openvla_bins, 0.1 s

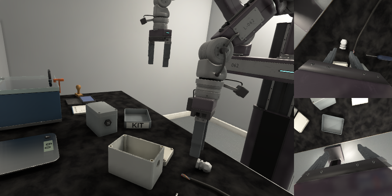R 50 -163 795, -6 96 28, -51 -27 82, 110. L 139 139 474, -13 98 14, -45 7 -89, 49. Camera 1176, 6 -96 -28

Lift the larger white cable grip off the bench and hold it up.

128 128 128 128 128 128 255 127 135 129 128 128 128 94
